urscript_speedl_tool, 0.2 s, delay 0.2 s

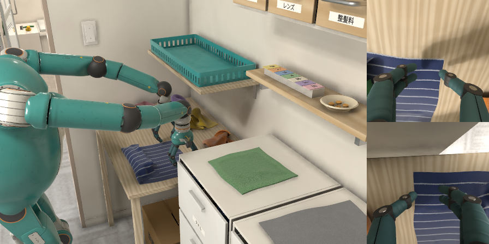R -21 828 1342, 0 100 -1, -92 -1 -39, 44, tips 0 -31 146, 12 29 147, -12 30 147. L -102 830 1564, 0 100 0, 92 0 40, 43, tips 0 31 146, 12 -30 147, -12 -30 147. Base. Camera 868, -1 43 90, 100 3 0

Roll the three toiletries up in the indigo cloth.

speedl(in_tool([0.002, -0.001, 0.010, 0.00, 0.00, 0.00]), a=5) # right
rq_move(168) # right
set_thumb([0.000, 0.000, 0.000]) # right
set_index([0.000, 0.000, 0.000]) # right
set_middle([0.000, 0.000, 0.000]) # right
speedl(in_tool([-0.007, 0.003, 0.008, 0.02, 0.00, 0.00]), a=5) # left
rq_move(168) # left
set_thumb([0.000, 0.000, 0.000]) # left
set_index([0.000, 0.000, 0.000]) # left
set_middle([0.000, 0.000, 0.000]) # left
set_base([0.000, 0.000, 0.00])
